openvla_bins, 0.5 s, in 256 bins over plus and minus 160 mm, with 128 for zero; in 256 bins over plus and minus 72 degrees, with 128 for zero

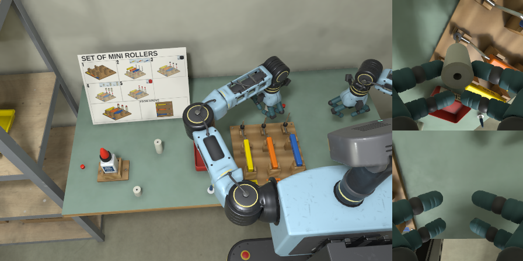R 555 -64 1223, 2 54 84, 100 -7 2, 28, tips 19 -22 109, 19 22 109, -19 22 109, -19 -22 109. L 258 -74 1223, 2 54 84, 56 69 -46, 22, tips 19 19 108, 19 -19 109, -19 -11 104, -19 11 104. Base. Camera 1992, -2 -54 -84

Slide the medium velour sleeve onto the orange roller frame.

128 128 128 128 128 128 64 128 128 128 128 128 128 128 128 128 128 128 128 128 143 151 128 128 128 17 128 128 128 128 128 128 128 128 128 128 128 128 128 128 128
